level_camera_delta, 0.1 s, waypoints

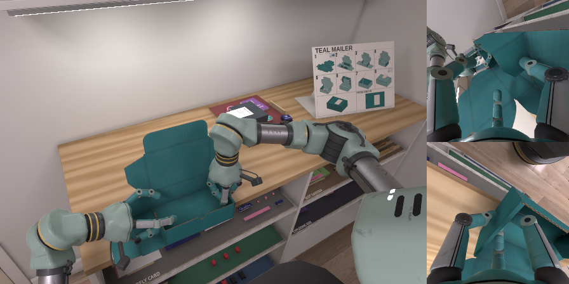R 46 620 529, 0 100 1, -87 0 -50, 1, tips 0 -10 143, 5 6 142, -6 6 142. L -119 580 433, 77 40 50, -30 91 -27, 85, tips 0 51 147, 43 -25 146, -43 -25 146. Base. Camera 650, 2 62 79, 100 -3 0

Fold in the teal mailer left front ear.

R501507499500500499515t500520487i478484480m522484480 L552500506501510501501t500499500i500500500m500500500 B500500500
